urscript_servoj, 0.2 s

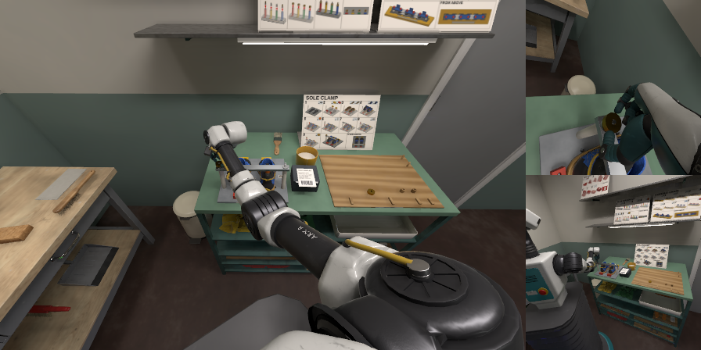R joints 51 -1 54 11 -70 -20, 688 -193 155, 1 -1 -100, 94 33 1, 19, tips 18 23 107, 17 71 108, 6 45 70, -10 42 62, -22 41 56. Torso joints 455. Base. Head -30 45. Camera 63 -44 710, 61 -35 -71, -50 -87 0
servoj([0.8904, -0.0095, 0.9504, 0.1922, -1.2167, -0.3440])
rq_move(204)
set_thumb([0.018, 0.023, 0.107])
set_index([0.017, 0.071, 0.108])
set_middle([0.006, 0.045, 0.070])
set_ring([-0.010, 0.042, 0.062])
set_little([-0.022, 0.041, 0.056])
set_torso([0.455])
set_base([0.000, 0.000, 0.0000])
set_head([-0.5242, 0.7845])

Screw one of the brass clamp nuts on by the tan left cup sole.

servoj([0.8908, -0.0090, 0.9495, 0.1907, -1.2166, -0.3437])
rq_move(203)
set_thumb([0.008, 0.023, 0.107])
set_index([0.027, 0.070, 0.108])
set_middle([0.006, 0.045, 0.069])
set_little([-0.021, 0.041, 0.056])
set_head([-0.5223, 0.7844])
